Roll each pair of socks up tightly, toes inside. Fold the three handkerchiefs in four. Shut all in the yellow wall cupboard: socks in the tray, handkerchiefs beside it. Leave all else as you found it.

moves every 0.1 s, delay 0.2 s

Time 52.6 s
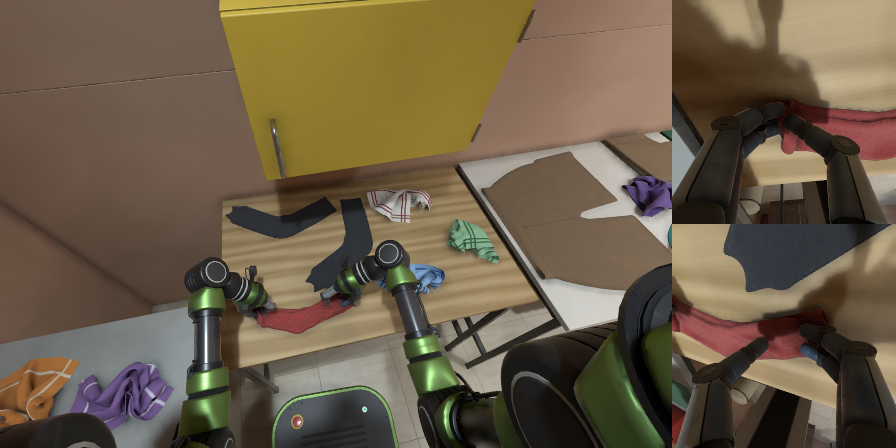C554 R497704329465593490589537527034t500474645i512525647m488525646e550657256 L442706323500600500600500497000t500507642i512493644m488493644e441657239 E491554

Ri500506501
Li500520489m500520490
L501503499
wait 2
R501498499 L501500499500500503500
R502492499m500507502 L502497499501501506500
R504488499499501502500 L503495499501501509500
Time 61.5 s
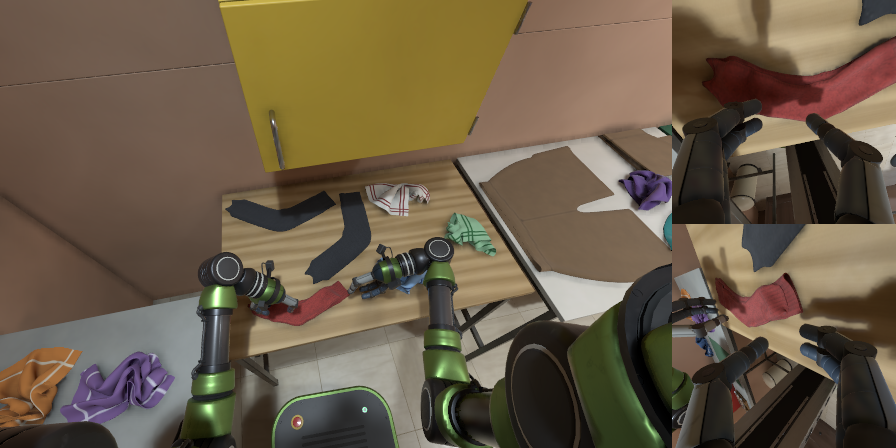C555 R515693325435574484572567517034t500474645i512525647m488525646e552657250 L459696314508600499599492493048t500533646i512468647m488469647e442657229 E491554

B464500500
B480500500
hold
hold
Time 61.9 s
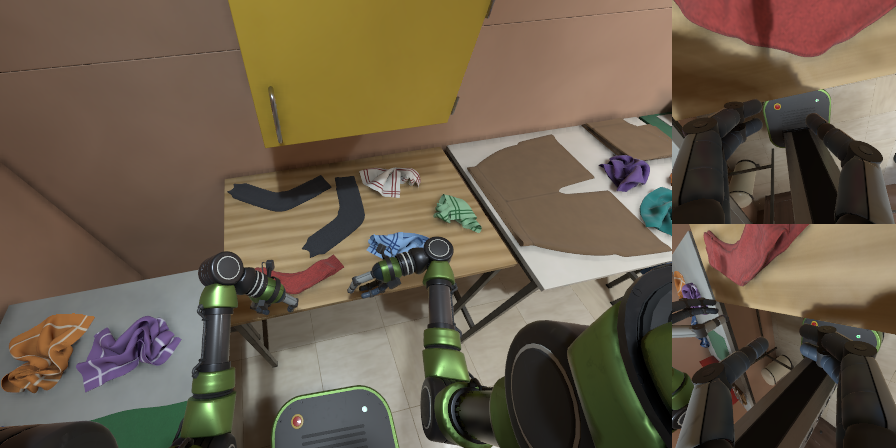C554 R516693333435574485572567517034t500474645i512525647m488525646e553657260 L460695321508600500599492492048t500533646i512468647m488469647e443657239 E491555

hold
hold
hold
hold
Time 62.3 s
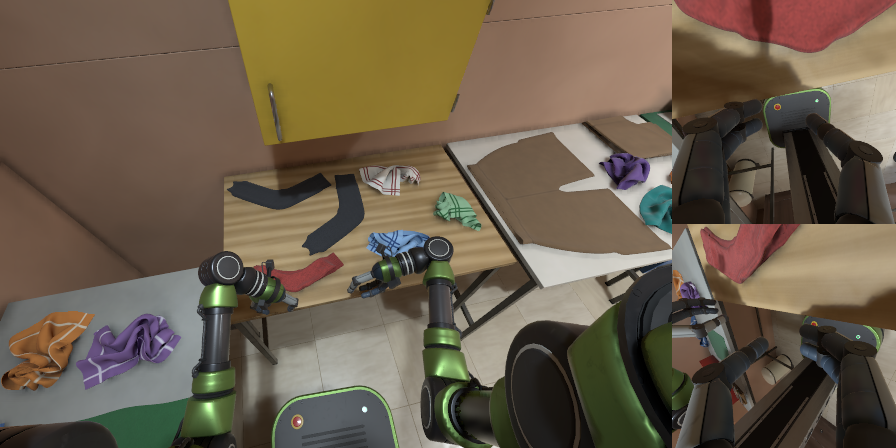C554 R516693333435574485573567517034t500474645i512525647m488525646e553657259 L460696322508600500599492492048t500533646i512468647m488469647e443657238 E491554

hold
hold
L499500501501501500500t500499500i500501500
L496501505505505503500
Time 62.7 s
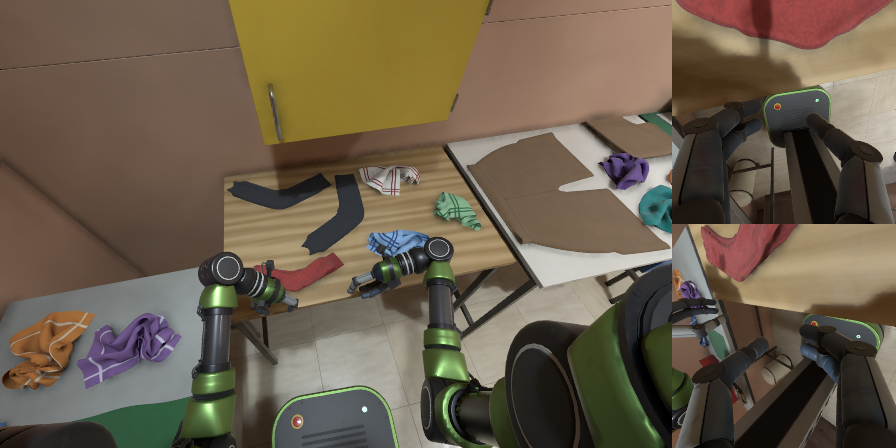C555 R516693330435574485572567517034t500474645i512525647m488525646e553657256 L460695319508600500599492492048t500533646i512468647m488469647e443657236 E491554

R500499498 L493503510510509505500m500501500
L491504515514513507500
L490503517515515508500
L490502518515516509500
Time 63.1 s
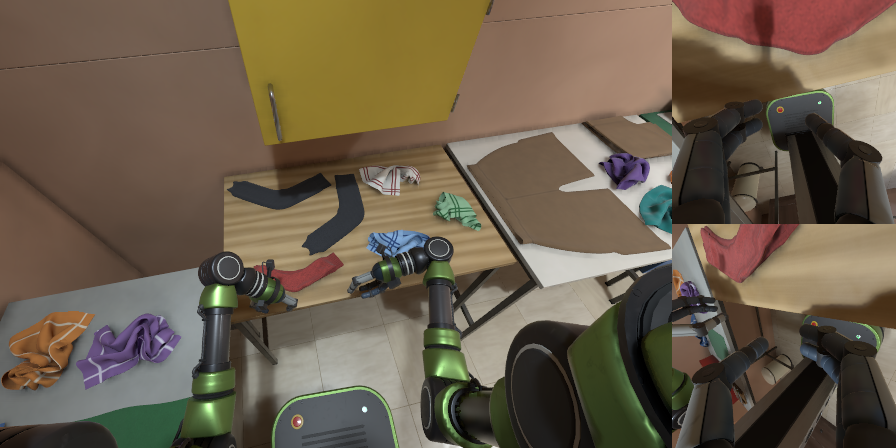C554 R516693333435574485572567517034t500474645i512525647m488525646e553657259 L459696323506600504599494488047t500533646i512468647m488469647e443657238 E491554

L491502518515516509500t500499500i500501500m500501500
L492501518515516509500
L492500518514516509500
L493499518514517509500i500501500
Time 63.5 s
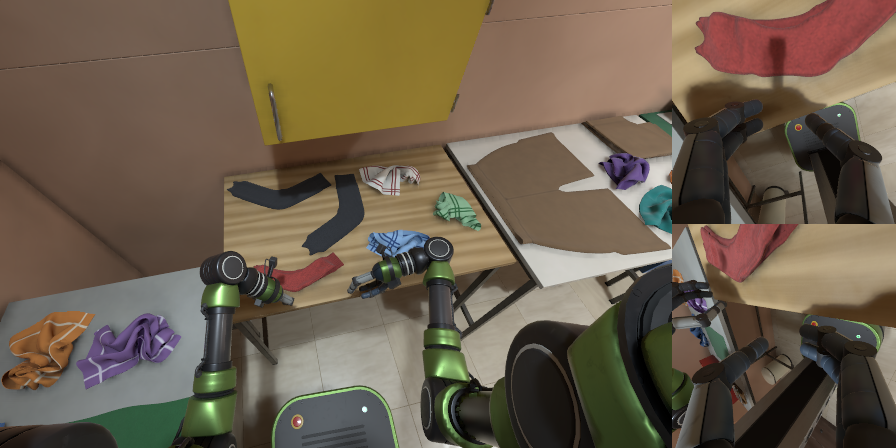C554 R516693333435574485572567517034t500474645i512525647m488525646e553657259 L455697330499598520595507471046t500532646i512469647m488469647e443657239 E491554

L494498518513517509500t500499500m500501500
L495498517512518509500
L495497516512518509500t500499500i500501500
L496496516512518509500
